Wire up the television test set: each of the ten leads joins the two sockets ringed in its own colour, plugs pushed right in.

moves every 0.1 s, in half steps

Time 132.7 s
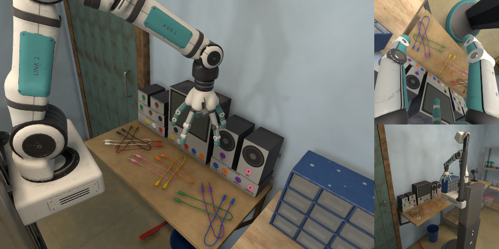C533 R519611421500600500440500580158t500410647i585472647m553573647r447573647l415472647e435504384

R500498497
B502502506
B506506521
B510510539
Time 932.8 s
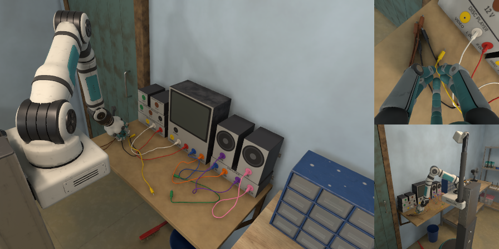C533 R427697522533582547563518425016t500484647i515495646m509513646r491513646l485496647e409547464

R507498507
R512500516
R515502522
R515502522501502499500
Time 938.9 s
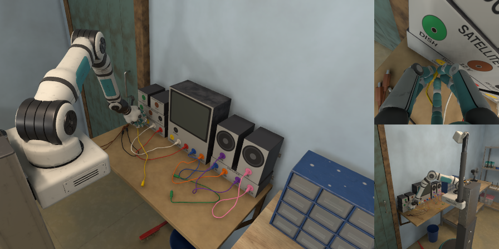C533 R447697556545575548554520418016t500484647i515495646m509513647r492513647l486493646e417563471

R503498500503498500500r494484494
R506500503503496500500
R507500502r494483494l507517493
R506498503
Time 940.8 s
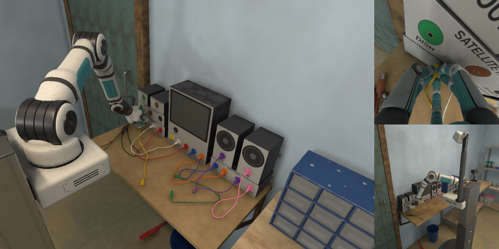C533 R449697557548570553556522420017t500484647i515495647m509513647r490514647l484494647e418564472

R496492493524500479500i501500500
R494492494524500479500r498479491l511519490
R499496496519500482500i499501500l512519490
R500496497513500488500r499478490l513519489
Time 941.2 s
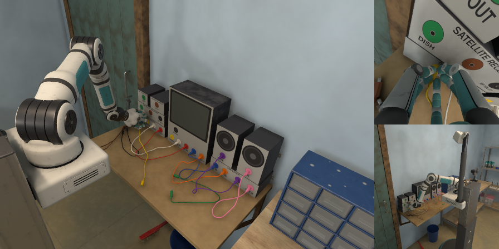C533 R449696557556554562559526424018t500484647i515495647m509513647r489515648l483495648e414569473

R503496500509500495500r499477489
R506494503r500477489l514519488
R507494504
R508494506r500476488l515519488
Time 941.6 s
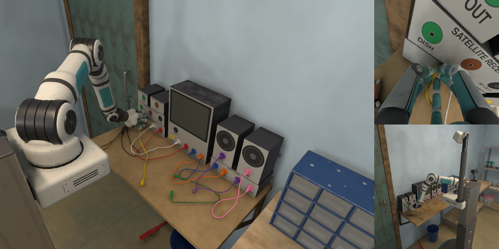C533 R449696557557552564560527424018t500484647i515495647m509513647r489515648l483495648e414570474

Rr501476488l515519487
Rr501476487
Rr501475487l516519487
Rr501475486l516519486
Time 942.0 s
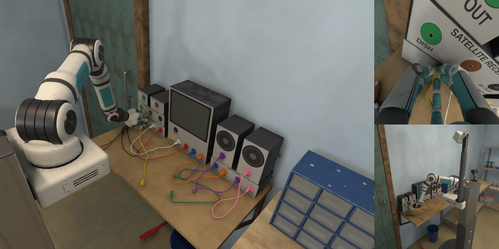C533 R449695558557552563560527424018t500484647i515495647m509513647r490515648l483495648e414571474

Rr501475486l516519486
Rr502475486
Rr502474486l516519486
Rl517519486
R503496500501500499500t500502500i497501500m499499500r501485493l510511493
R501498499504502496500t500505500i494502500m497496500r501494498l504504498
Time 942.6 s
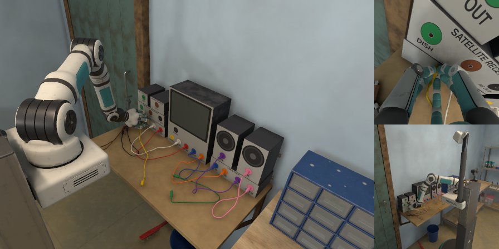C533 R449695558557552564560527425016t500485647i514496647m509513647r490515648l484494647e414571474

R500498497507502493500t500498500i502499499m501501500r500497498l501502498
R500498497509502492500t500493500i507498499m504505500r498500498l497501498
R500500497509502492500t500489500i511496499m506508500r494503498l493500498
R499498496507502493500t500489500i512496500m507510500r492507498l489499499
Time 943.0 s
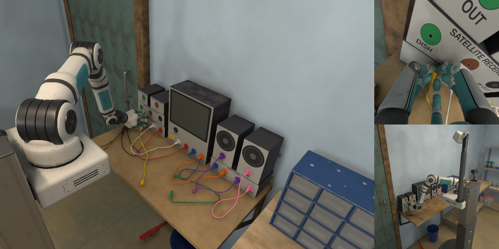C533 R450695558561544566560528425026t500478647i519494646m512517646r488517646l480494645e413574474

R499496496506502494500t500492500i509497501m506508500r491509499l488498500
R499494496r492508500l490498501
R499494496r494506500l497498501
R499494496r497504501l501499501
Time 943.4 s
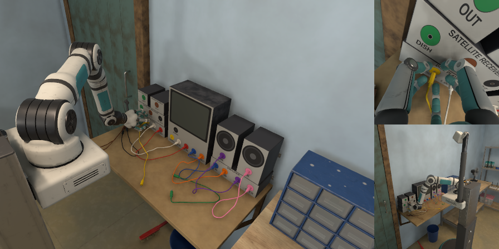C533 R449694558562542566560528425043t500472647i526492647m517523646r480525645l471491646e412575474

R497496494
R497500494r501501502
R497504494r502500501
R499510496r502499501
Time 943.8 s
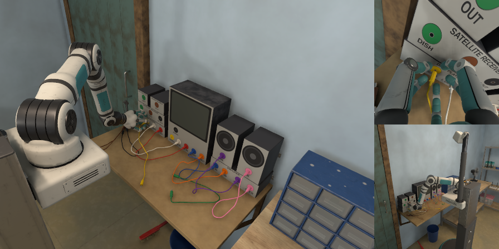C533 R449695557562542566560528425044t500472647i526492647m517523646r480526646l472491646e411575474

R499514496r502498500
R500516497r502498500
R500514497t500502500i498500500m499499500r501499500l501500500
R500508497m498498500r502497500l503501500
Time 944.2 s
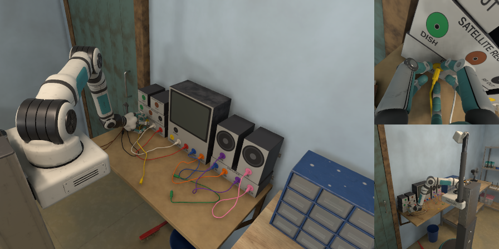C533 R448699557562542566560528425041t500473647i526492647m517523646r483524646l473491646e411579475

R500504497t500504499i495502498m497496499r503496499l504501499
R501500499t500512495i483506492m491487493r510486493l516505493
Rt500503500i497501500m499498500r501499500l502500500
Rm500500502r500499502l500500502
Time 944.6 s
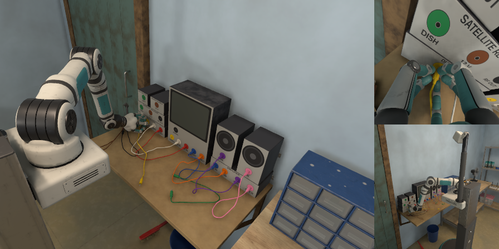C533 R449700557562542566560528425025t500480645i517495644m512516644r488517644l481494644e411579475

Rt500502499i498501499m498497499r502497499l503501499
Rt500499501i502499502m501502502r499502502l498500502
Rt500503501i498501501m499499501r501499501l501501501
Rm500499502r500499502l501500502
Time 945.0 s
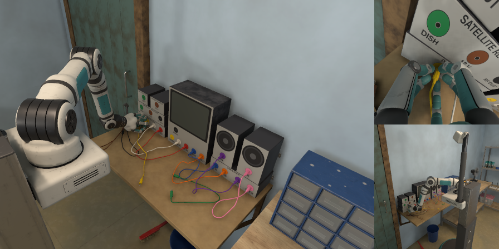C533 R449700557562542566560528425026t500480647i518494646m512517646r487518647l480494646e411579475

Rt500504500i496501500m498497500r502496500l504501500
Rt500505500i496501500m497496500r503496500l505501500
Rt500505500i496501500m497496500r503496500l505502500
Rt500505500i496501500m497496500r503496500l504502500
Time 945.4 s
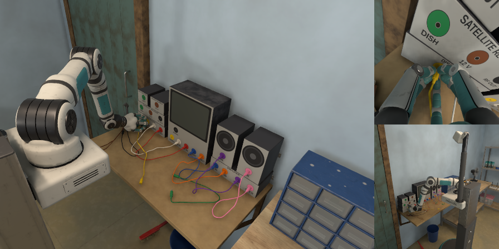C533 R449700557562542566560528425016t500486647i514495647m509513647r490514647l484495647e411579475

Rt500505500i495502500m497496500r503495500l503501500
Rt500505500i495502500m497496500r503495500l500500499
Rt500500499i499500500m497496500r500499499
Rt500508496i490503495m494492495r507490494l511504495
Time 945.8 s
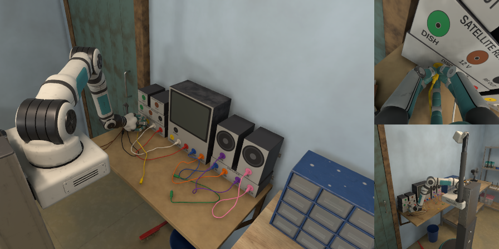C533 R448699557562542566560528425011t500487647i512496647m507510648r491513648l484495647e411579475

Rt500518489i477507484m486481484r515479483l525508485
Rt500521487i473509480m484478480r518476480l529509481
Rt500521487i473509479m484477479r518475479l528509480
Rt500523485i470510476m482475476r519473476l531510477
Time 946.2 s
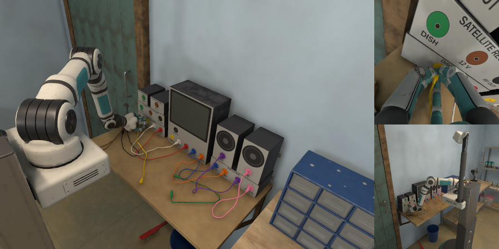C533 R449699557562542566560528425007t500490647i510497646m506509647r493511647l487495646e411579475

Rt500525482i468511472m481473472r520471472l533511473
Rt500526481i467511471m480472471r521470470l534512471
hold
R503500497
R506500500500500500500
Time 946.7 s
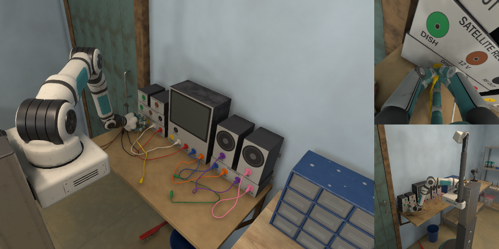C533 R449699557562542566560528425007t500490646i510497646m506509646r493511647l487496646e411579475

R508498506
R511498509
R514500512
R517500514
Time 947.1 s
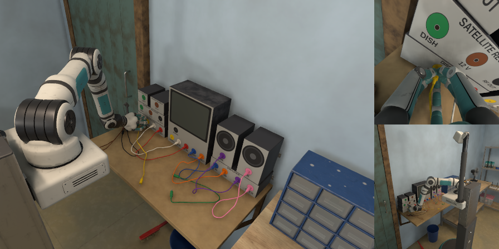C533 R449699558562542566561528425007t500490646i509497646m506509646r492511647l487496646e412580475

R519500517
R522500520
R521500519
R519500517
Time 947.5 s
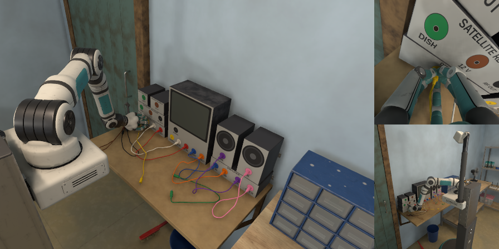C533 R450699559562542566561528425007t500491646i509497646m505509646r492511647l487496646e413580475

hold
hold
R515500513
R511500509t500524482i468510472m481472472r521470471l534510472
R508500506t500515488i478507481m487480481r515478480l524507481
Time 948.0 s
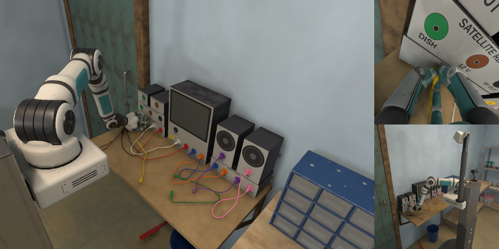C533 R450699559562542566561528426007t500490646i509497646m505509646r492511647l487496646e413580475

R506500503t500497497i499500495m500498495r502496494l504501495
R504500501t500484500i515495500m509511500r493510499l488496500
R503498500t500482502i517495502m511514502r491512501l486496502
R500496497t500484503i518494503m511515503r490513502l485496502
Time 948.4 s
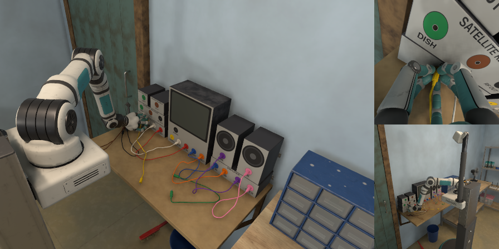C533 R451700559562542566560528425026t500478645i517494644m512516645r488517645l480493646e413580475

R497494494t500493501i514496503m505507501r492510501l493498501
R497492494t500498500i512496503m501502500
R497490494t500501500i510497504r499501501l501500500
R496486493i509498503r502498500
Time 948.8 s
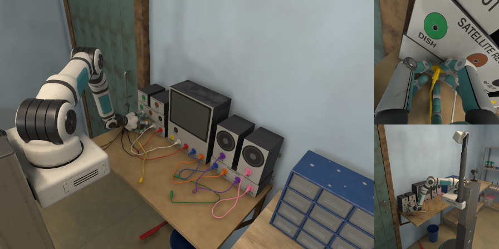C533 R450699558562542566560528425044t500471647i526491645m517523646r481526646l473491647e412579475

R493480490t500501500i507498503m500499500r503496500
R488470487499500501500
R483462483497500503500t500502500i500500501m500499500r500499500l501501500
R475456480494500506500t500501500i496501499l500501500
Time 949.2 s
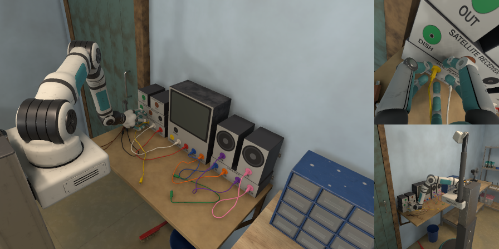C533 R447693556562543566560528425040t500472647i533490648m517522646r484523646l474491646e410572474

R466454480491500508500t500507497i487504494m494492496r505492496l509503496
R468464484488500511500t500501500i495501498m499499500r501499500l501500500
R476478490488500511500t500501500i496501499m499499500r501499500l502500500
R487488496493500507500t500507497i490503496m494493496r506492496l510503496
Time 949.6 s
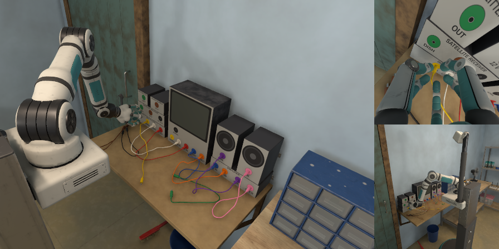C533 R441686553558552562559526423033t500475646i525492645m514519645r485520646l477493646e408561470

Rt500499501i500500501m501502501r500501501l498499501
hold
Rm504505503
hold
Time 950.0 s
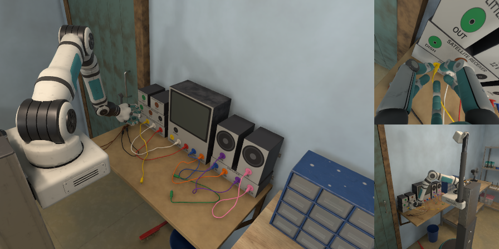C533 R440686553558554562558526423034t500475647i524492646m514520646r486520646l476492646e408560470

Rt500499500
Rt500502499i499500500m500499500r500499500l501500500
R503494492500498503500t500501499i500501500l501500500
R506490483498496507500t500508497i491503496m494492496r506492496l509503496
R513486462496490513500t500501500i500500501m499500500r500499500l501500500
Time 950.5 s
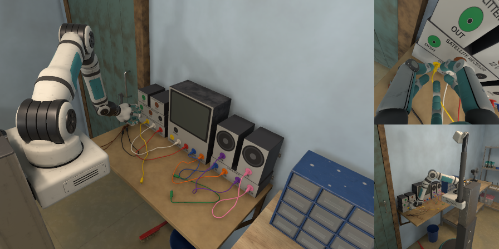C533 R440685552555556562559527424031t500477646i523493646m514519646r486519646l478492646e409557469

R524484438491486517500i499500500m499499500r501499500l501501500
R533486416487484524500t500508496i488504494m493490494r507490494l512504494
R537492403484486527500t500499501i500500501m501501501r499501501l499500501
R540498395482490528500t500502499i496501498m498497498r502497498l504501498
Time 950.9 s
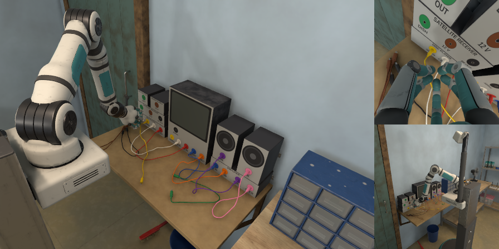C533 R447683535538569562562530428017t500482644i515495643m509513643r491512643l485495643e420544462

R540500395480494528500t500508496i489504494m493490494r507491494l511504494
R539502393478496526500t500498501i504499502m502503502r498504502l496499502
R539502393478498524500t500495503m504506504r496506504l493498504
R539504393476500521500
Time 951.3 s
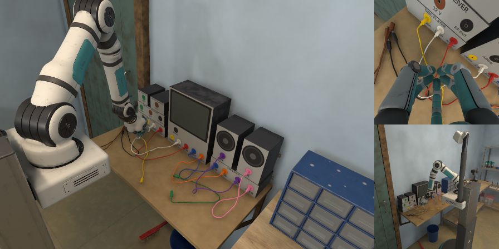C533 R455684511521584551559531425020t500481645i517495644m510514644r490514644l483495644e434534452

R539506393476500518500
R536506393474500514500
R535506392473500512500
R530508393470500509500
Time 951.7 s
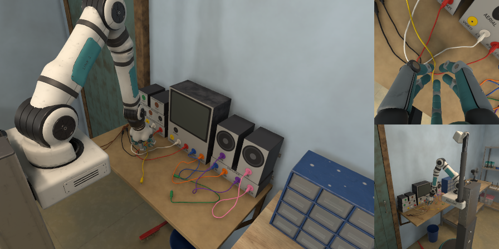C533 R463686487511594533555522420028t500478647i521493646m513518646r487518646l479493646e444529443

R529510392469500505500
R523514389467498504500
R515516389466496505500
R502518390466494505500
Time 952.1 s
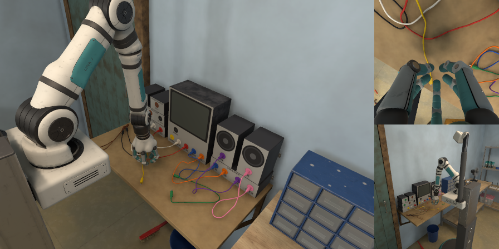C533 R468690462507599510556504417028t500478647i521493646m513518646r487518646l479493646e451528438

R491522395467492506500
R482522415472492508500
R479518437479492507500
R481514463487494504500
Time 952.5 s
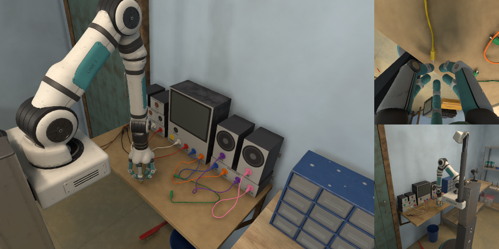C533 R464694443501599489561490421028t500478647i521493646m513518646r487518646l479493646e455531439

R488506481494498503500
R495502491
hold
hold
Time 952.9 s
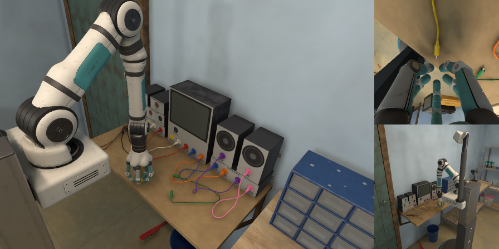C533 R463695441500599486561489422028t500478647i521493646m513518646r487518646l479493646e456532440

hold
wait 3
R500500506
R498502516500502500500
R498504521500504500500
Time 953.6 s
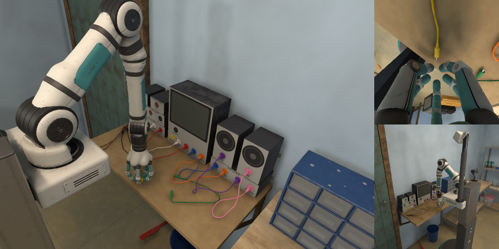C533 R463696442500599486561489421028t500478647i521493646m513518646r487518646l479493646e455533441

R500508523500504500500
R501510521500504500500
R501512521500504500500
R500516520500504500500
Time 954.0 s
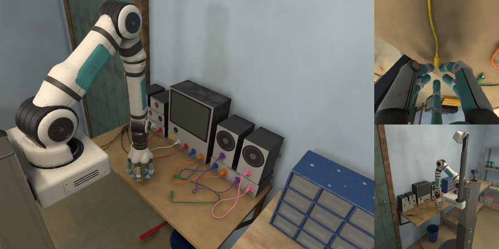C533 R463698448500599486558489420028t500478647i521493646m513518646r487518646l479493646e454535444

R500518517
R500522508
R501522504
R500520500
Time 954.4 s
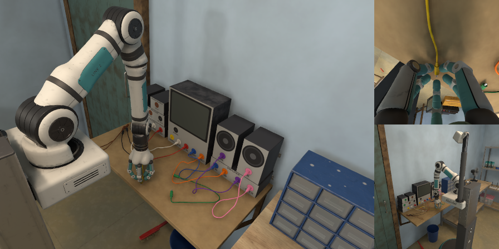C533 R463703451500599486558488419028t500478647i521493646m513518646r487518646l479493646e455540448

R500518500
R500516497
R500512497
R500508497
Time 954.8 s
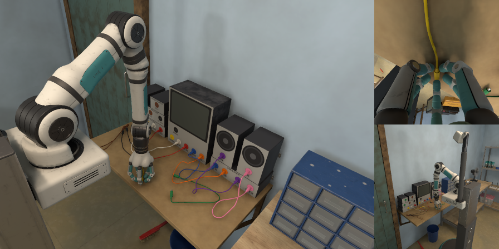C533 R463706451500599485558488419028t500478647i521493646m513518646r487518646l479493646e456543450

Rt500502500i499500500m500499500r499501501l501500500
Rt500505500i496501500m498496500r499501501l504501500
hold
Rt500505500i496501500m497496500l504501500
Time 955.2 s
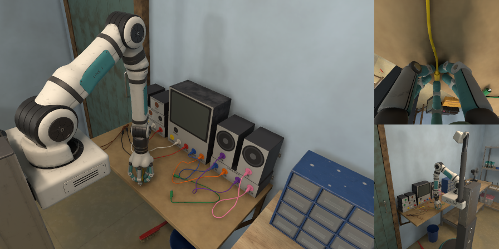C533 R462707451500599486558488419025t500482646i519494646m512515646r486520646l482494647e456543450

Rt500504500i496501500m497496500l505501500
R503504497500502500500t500504500i496501500m497496500l504502500
R501504496t500499500i500499500m497496500l505502500
Rm497496500l505502500
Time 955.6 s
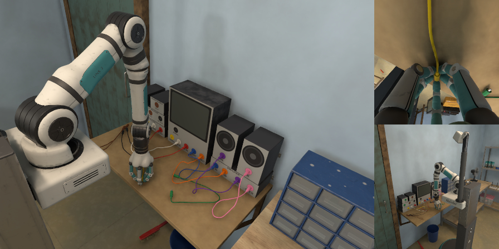C533 R463707451500599486557489419021t500485646i516495647m509512647r485521647l486496647e456543450

Rm500500499l505501500
Rt500503499i495502498m496495497r504495498l505502497
Rt500511494i485506491m489486489r511486491l515505489
Rt500518489i475509483m483478481r517477483l524509480
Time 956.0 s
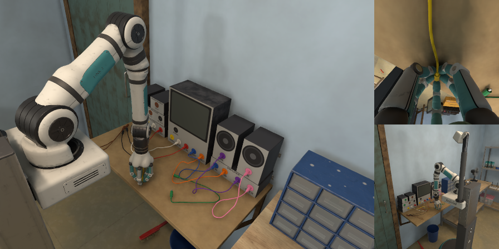C533 R463707451500599486557488419019t500485646i515495646m508510647r486520647l489496646e456544450

Rt500519488i473509481m482476478r518475481l526509479
Rr517476483
Rm481478479l524509481
Ri474507481r516477484l524510481
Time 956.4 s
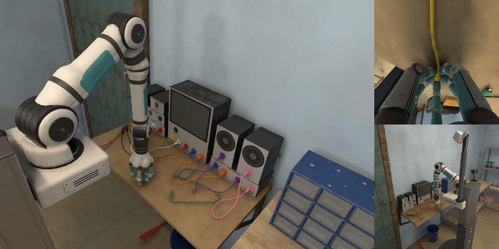C533 R463707451500599485557488419017t500487645i515496645m509509646r487519645l490496645e456544450

hold
hold
R501500499503496500500
R504498499503490500500
R511494497501478499500
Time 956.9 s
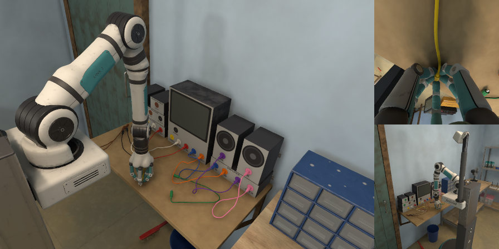C533 R463707451501599486562488422016t500487644i514496645m508510646r486518645l490496645e456544450

R518488496501464499500r518478484l524511481
R524482496501452501500
R527484499501444501500i477505484r514486489l524512481
R527484502500442500500t500514491i479505486r513485488
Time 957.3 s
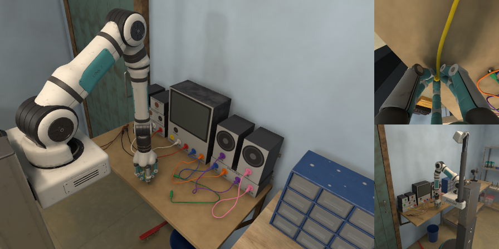C533 R469704451506599487586489451011t500490643i511496643m509508645r490514644l490496645e457541447

R525484506500442500500
R524486510500442500500
R524490513501442499500
R524492516501442499500
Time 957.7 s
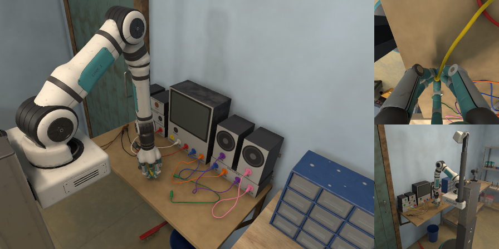C533 R474701454511599491599488493011t500490644i510496643m509508645r491515644l490496645e457539445

R524494519500442500500i480506485m479480479r511483488l525511480
R524494522500444500500
R525494523500444500500
R526494525500444500500
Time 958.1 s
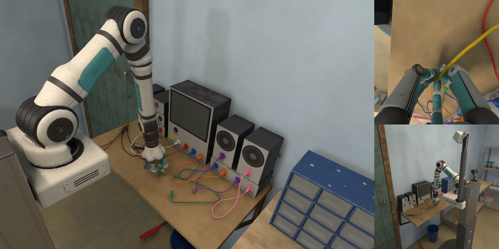C533 R480700460514599496593489536011t500490644i510496643m509508645r491515644l490497645e458539445

R526496525500446500500
R525496526500446500500t501513491i480507486m478481479r510483488l525510480
R522498526500446500500
R521500527500448500500t500514490i479508484m481478480r512481485l526509480
